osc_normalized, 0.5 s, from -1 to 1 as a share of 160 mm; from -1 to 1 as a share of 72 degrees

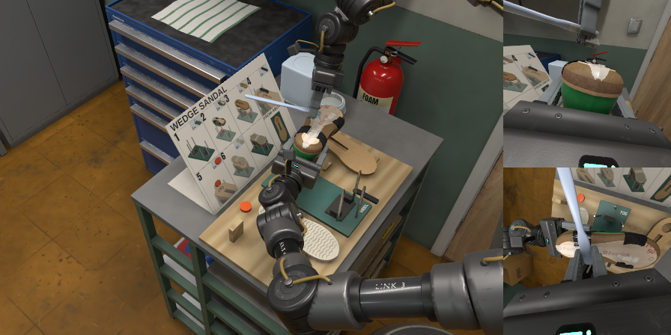R 594 -101 327, 3 32 -95, 40 -87 -28, 17. L 580 -72 241, 13 -99 0, -98 -13 -14, 74. Base. Camera 251 726 1096, 36 -56 -74, -85 -53 0

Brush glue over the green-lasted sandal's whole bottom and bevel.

[0.016, -0.447, -0.035, -0.004, -0.002, -0.001, 1.00, 0.002, -0.002, 0.000, -0.003, -0.001, 0.001, -0.18, 0.000, 0.000, 0.000]
